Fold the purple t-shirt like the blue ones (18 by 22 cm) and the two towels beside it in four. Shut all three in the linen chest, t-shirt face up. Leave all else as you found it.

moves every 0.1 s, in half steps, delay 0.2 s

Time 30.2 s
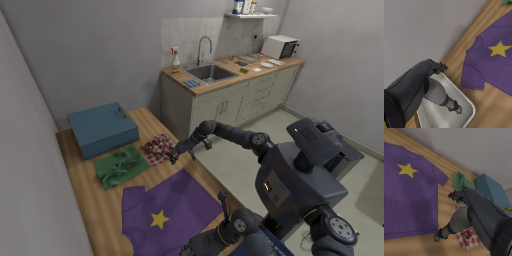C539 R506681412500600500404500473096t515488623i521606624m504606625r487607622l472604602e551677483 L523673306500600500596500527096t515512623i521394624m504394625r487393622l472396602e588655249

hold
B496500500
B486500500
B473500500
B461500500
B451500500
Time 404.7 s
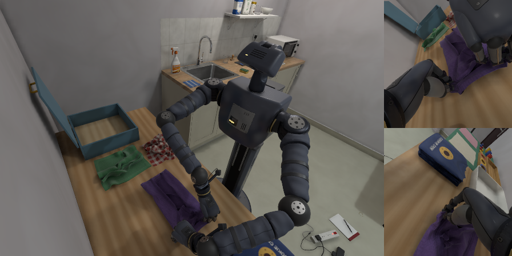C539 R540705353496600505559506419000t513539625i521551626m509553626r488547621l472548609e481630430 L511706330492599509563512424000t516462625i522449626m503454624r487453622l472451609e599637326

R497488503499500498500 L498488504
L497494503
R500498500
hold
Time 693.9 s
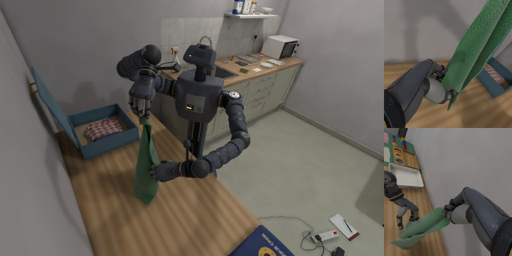C539 R468595388494598480493479402000t515544624i521549625m503554627r487547622l473549610e426589477 L478659385459557571587500550026t515474624i521433625m504433625r487432621l472430609e575644417

hold
Lt500496500i500505500m500505500r500504500l500505500
Lt500496500i500505500m500506500r500504500l500504500
Li500505500m500505500r500504500l500504500
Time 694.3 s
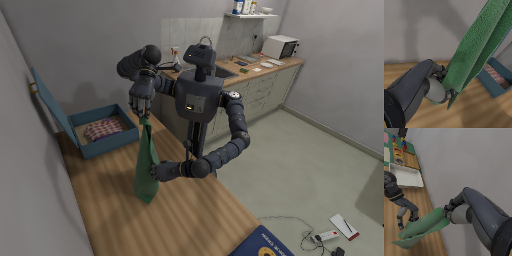C539 R468595388494598480493479402000t515544624i521549625m503554627r487547622l473549610e426589477 L478659385459557571587500550019t515470624i521437625m504437625r487435621l473435609e575644417

Lt500496500i500505500m500506500r500505500l500505500
Lt500496500i500506500m500506500r500505500l500505500
Lt500496500i500506500m500506500r500505500l500505500
Lt500496500i500506500m500506500r500505500l500505500
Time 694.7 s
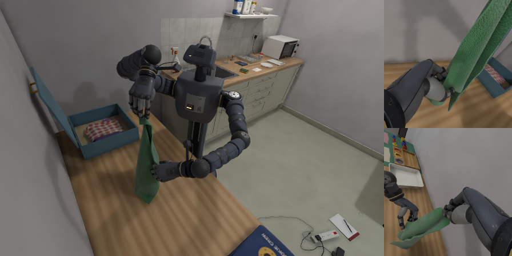C539 R468595388494598480493479402000t515544624i521549625m503554627r487547622l473549610e426589477 L478659385459557571587500550009t515466624i521442626m504444626r487440621l472440609e575644417

Lt500496500i500506499m500506499r500505500l500505500
Lt500495500i500506499m500505500r500505500l500505500
Lt500494499i500506498r500505500l500505500
Lt500497499i499503499m501502499r500506500l500504500
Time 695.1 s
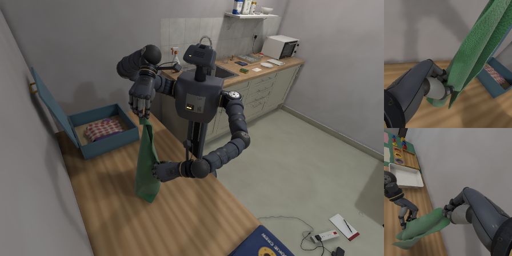C539 R468595388494598480493479402000t515544624i521549625m503554627r487547622l473549610e426589477 L478659385459557571587500550000t515464625i521447626m504450626r487445621l472445609e575644417

Lt501478492i498512495m501507496
Lt504463482i497521490m501511493
Lt506455473i497526486m501514491
hold
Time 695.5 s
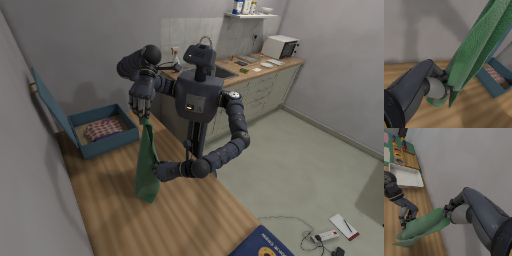C539 R468595388494598480493479402000t515544624i521549625m503554627r487547622l473549610e426589477 L478659385459557571587500550000t515463625i521448626m504451626r487452622l472450609e575644417

hold
Lm500515492
L503498500t506458475
L510496499497496500500
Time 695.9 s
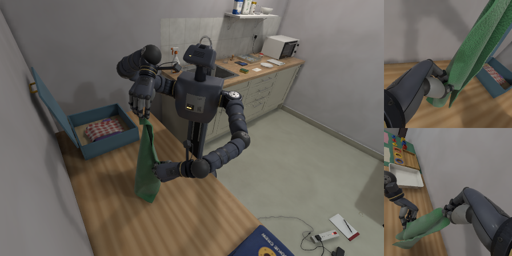C539 R468595388494598480493479402000t515544624i521549625m503554627r487547622l473549610e426589477 L478659385459557571587500550000t516460624i522449626m505451626r487453622l472451609e575644417

R500498500500502500500 L519494494495492497500
L529492491493490495500i496527486
R501500502500502500500 L533490490493490495500
L535490491493488495500
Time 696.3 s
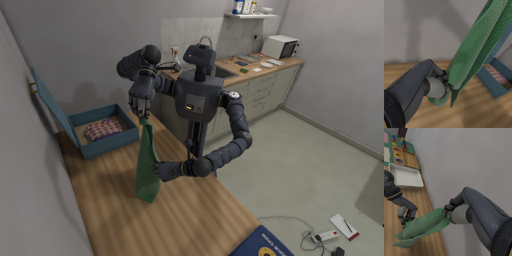C539 R468595388494598480493479402000t515544624i521549625m503554627r487547622l473549610e427589477 L481658384457560568585500553000t516459624i522448626m503454625r487453622l472451609e581643417

R498500501499502498500 L532488491493488495500t506458475i496528486
R498498501499504498500 L532486491493488495500
L533484492493488495500t506458474
R501498502500502500500 L533484492492490494500e535474504
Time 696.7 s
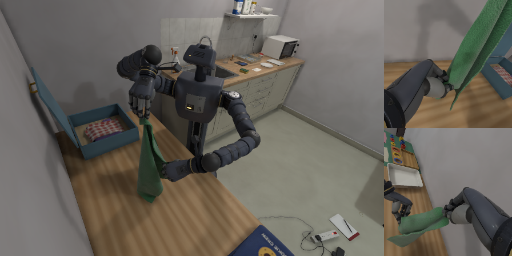C539 R468595388494598480491479403000t515544624i521549625m503554627r487547622l473549610e426589477 L487656382454564562580500560000t516459624i522448626m503454625r487453622l472451609e588642417

R503500500500504500500 L533484492493492492500
R500500500500504500500 L530482492495492494500
R498498501502504499500 L530482492493492495500
L530480492492494494500
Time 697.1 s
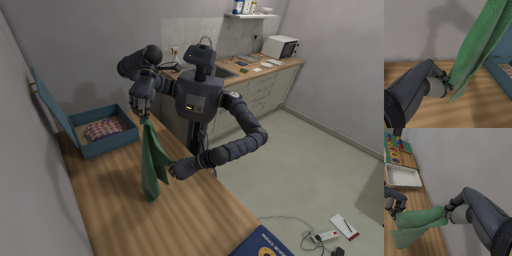C539 R468595388494598480488479403000t515544624i521549625m503554627r487547622l473549610e427589477 L495652379452570553574500567000t516459624i522448626m503454625r487453622l472451609e597636419

R500498500499504498500 L529478494493494492500
R500496500 L527478495493492492500
R500496500500504500500 L526478496495494494500
L524480497495494494500
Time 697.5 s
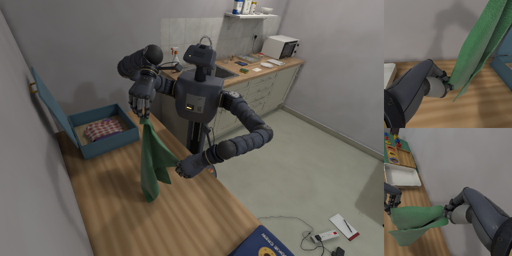C539 R468595388494598480486479403000t515544624i521549625m503554627r487547622l473549610e427589477 L501649377453574548571500570000t516459624i522448626m503454625r487453622l472451609e601633420

R501498502500502500500 L520484499496494495500
L514488498497496497500
L507492499
L502496499499500498500
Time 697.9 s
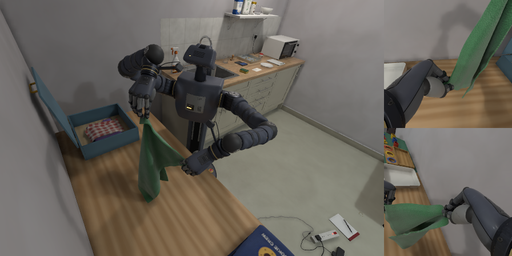C539 R468594388494598480484479404000t515544624i521549625m503554627r487547622l473549610e428588477 L506644376454578542567500574000t516459624i522448626m503454625r487453622l472451609e605630422

hold
hold
hold
hold
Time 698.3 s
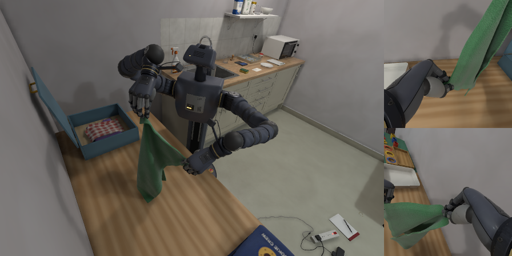C539 R468594388494598480484479404000t515544624i521549625m503554627r487547622l473549610e428588477 L507643376455579541567500574000t516459624i522448626m503454625r487453622l472451609e606629422

hold
hold
hold
hold
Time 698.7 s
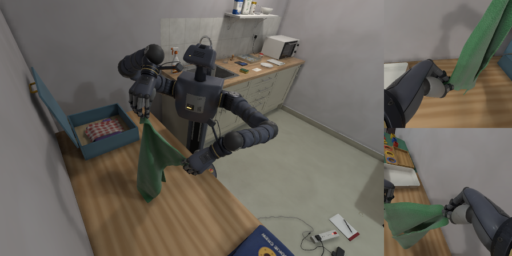C539 R468594388494598480484479404000t515544624i521549625m503554627r487547622l473549610e428588477 L507643376455579541567500574000t516459624i522448626m503454625r487453622l472451609e606629422

hold
hold
hold
hold
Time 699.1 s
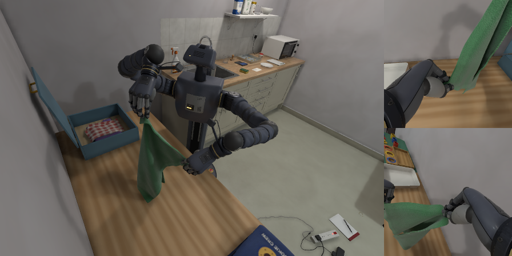C539 R468594388494598480484479404000t515544624i521549625m503554627r487547622l473549610e428588477 L507643376455579541567500574000t516459624i522448626m503454625r487453622l472451609e606629422

hold
hold
hold
hold
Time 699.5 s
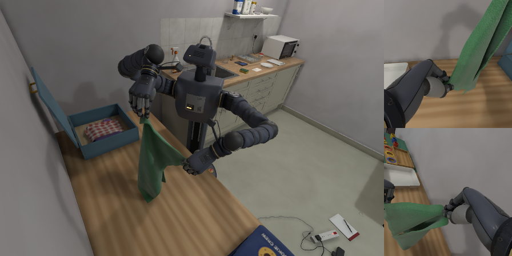C539 R468594388494598480484479404000t515544624i521549625m503554627r487547622l473549610e428588477 L507644376455579541567500574000t516459624i522448626m503454625r487453622l472451609e606629422

hold
hold
hold
hold
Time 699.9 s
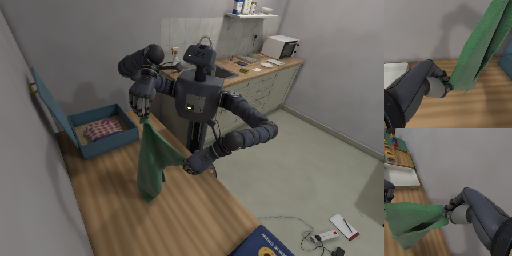C539 R468594388494598480484479404000t515544624i521549625m503554627r487547622l473549610e428588477 L507644376455579541567500574000t516459624i522448626m503454625r487453622l472451609e606629422

hold
R497500500500502500500 L506492500499498498500
L511484498497498497500
R496498501499502498500 L516476494496496495500
R493498501499504498500 L518472493495496494500
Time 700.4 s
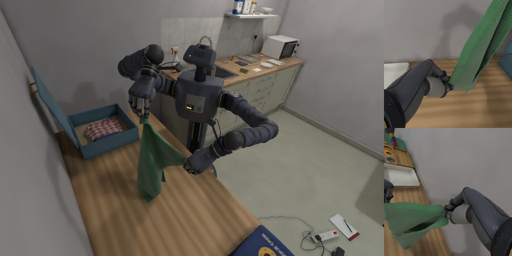C539 R468594388494598480483479404000t515544624i521549625m503554627r487547622l473549610e428588477 L508642376455580541566500575000t516459624i522448626m503454625r487453622l472451609e606629422

R490500501 L518468493495496494500
R489500499500504500500 L516466491495494494500e501468504
R490502498500504500500 L516464491493494492500
R492502499500504500500 L516464491493494492500
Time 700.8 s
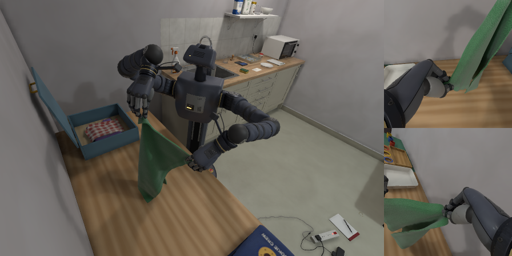C539 R466594387494598480480479404000t514544624i521549625m503554627r487547622l473549610e427588477 L512635374457583536564500577000t516459624i522448626m503454625r487453622l472451609e607623423

R490500498 L512464492495494494500
R489500496499504498500 L508462493495494494500
R487502498 L506462495492494491500
R487502498500504500500 L505462496491496492500
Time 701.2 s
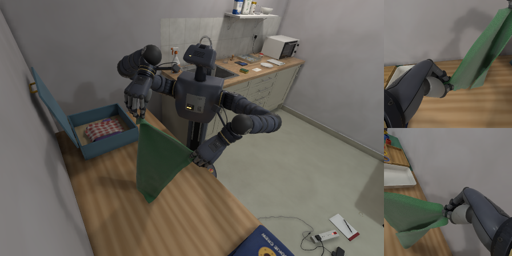C539 R464595387494598480478479405000t514544624i521549625m503554627r487547622l473549610e427589477 L515628372460586530560500580000t516459624i522448626m503454625r487453622l472451609e606618424

R487502498502506499500 L503460497486496493500
R489502496500508497500 L502460496486494493500
R489502494499508498500 L500462494486494493500
R486502493499508498500 L498462494486496493500
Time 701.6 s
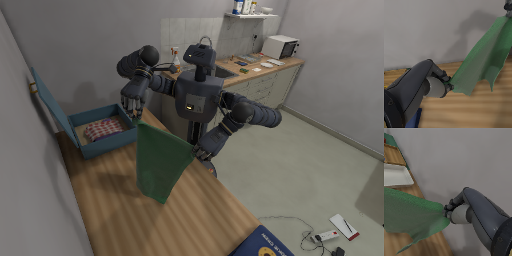C539 R461595386494598480473479406000t514544624i521549625m503554627r487547622l473549610e427589477 L516619370465591520557504582000t516459624i522448626m503454625r487453622l472451609e604611425

R485504495500506500500 L495462494485496492500
R485502495500506500500t507541474 L495462494483496493500e488468508
R486502493499508498500 L492462494485496495500
R488502495499508498500 L493462492488496495500
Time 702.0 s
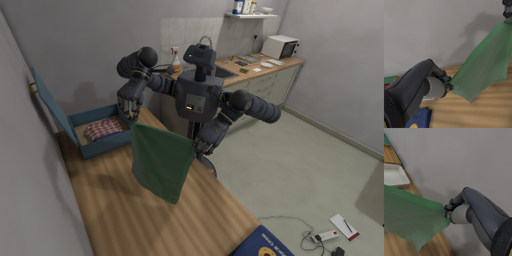C539 R458596384494598480468479408000t514544624i521549625m503555628r487547622l473549610e427589477 L515611368469595508555510583000t516459624i522448626m503454625r487453622l472451609e601605426

R486504493499506498500 L491464492486496493500
R485504492499506498500 L489464494486494493500
R486502493500506500500 L489468494488496495500
R489502496500504500500 L490472495490496495500
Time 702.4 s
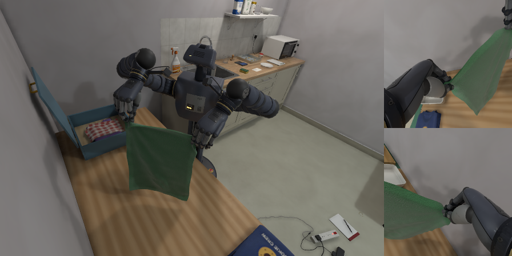C539 R455597383494598480463479409000t514545624i521549625m503555628r487547622l473549610e426590476 L514603366473596499553516583000t516459624i522448626m503454625r487453622l472451609e598601427

R492502497500504500500 L493478495493498498500
L496484495494498500500
R499500498
L500498500499500498500
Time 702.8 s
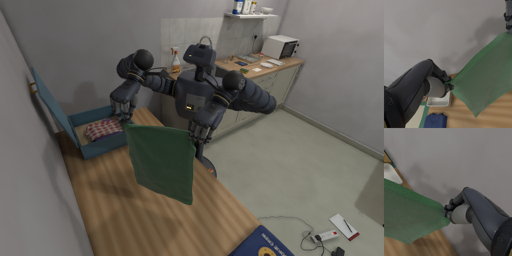C539 R453597382494598480460479411000t514545624i521549625m503555628r487547622l473549610e427590476 L512598365476597491551520584000t516459624i522448626m503454625r487453622l472451609e593597428

hold
R498500501
Re501494504
hold
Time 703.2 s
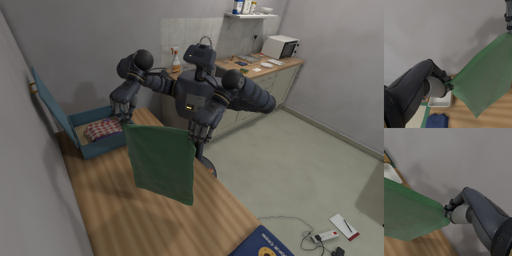C539 R453597382494598480460479411000t514545624i521549625m503555628r487547622l473549610e427590476 L512597364477597491551520583000t516459624i522448626m503454625r487453622l472451609e593596428

hold
hold
hold
hold
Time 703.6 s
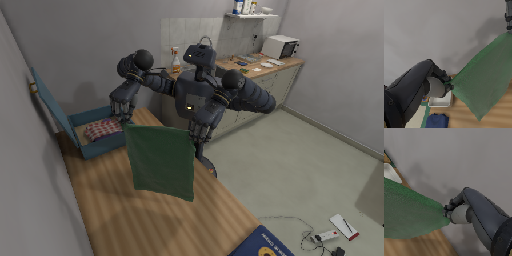C539 R453597382494598480460479411000t514545624i521549625m503555628r487547622l473549610e427590476 L512597364477597491551520583000t516459624i522448626m503454625r487453622l472451609e593597428

hold
hold
hold
hold
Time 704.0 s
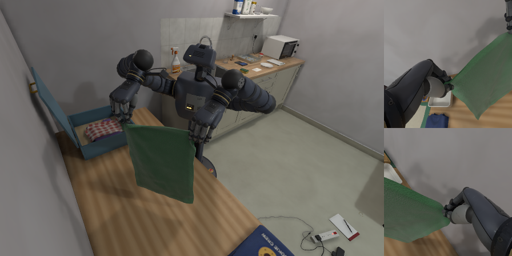C539 R453597382494598480460479411000t514545624i521549625m503555628r487547622l473549610e427590476 L512597364477597491551520583000t516459624i522448626m503454625r487453622l472451609e593597428

hold
hold
hold
hold
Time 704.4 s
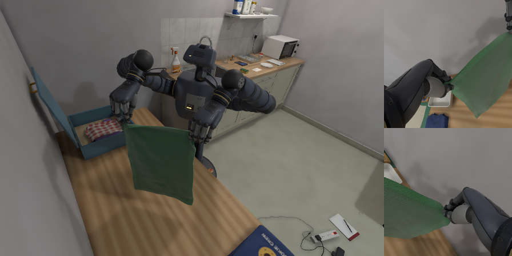C539 R453597382494598480460479411000t514545624i521549625m503555628r487547622l473549610e427590476 L512597364477597491551520583000t516459624i522448626m503454625r487453622l472451609e593597428

hold
hold
hold
hold
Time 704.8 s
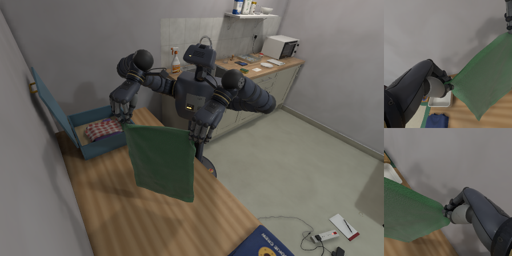C539 R453597382494598480460479411000t514545624i521549625m503555628r487547622l473549610e427590476 L512597364477597491551520583000t516459624i522448626m503454625r487453622l472451609e593597428

hold
hold
hold
hold
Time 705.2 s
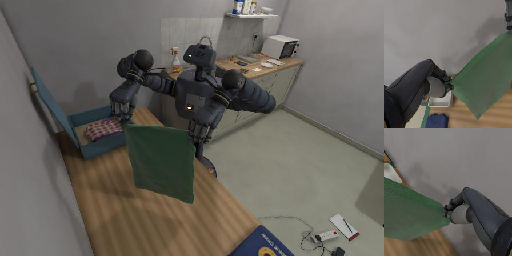C539 R453597382494598480460479411000t514545624i521549625m503555628r487547622l473549610e427590476 L512597364477597491551520583000t516459624i522448626m503454625r487453622l472451609e593597428

hold
hold
hold
hold
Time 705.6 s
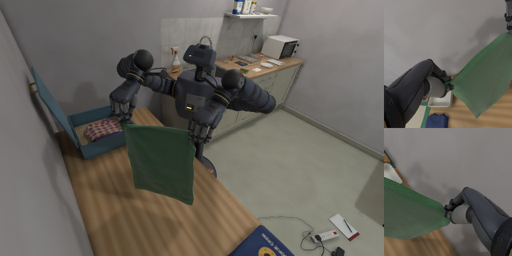C539 R453597382494598480460479411000t514545624i521549625m503555628r487547622l473549610e427590476 L512597364477597491551520583000t516459624i522448626m503454625r487453622l472451609e593597428

hold
hold
hold
hold
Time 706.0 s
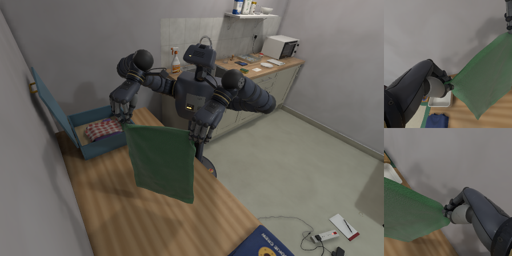C539 R453597382494598480460479411000t514545624i521549625m503555628r487547622l473549610e427590476 L512597364477597491551520583000t516459624i522448626m503454625r487453622l472451609e593597428

hold
hold
hold
hold
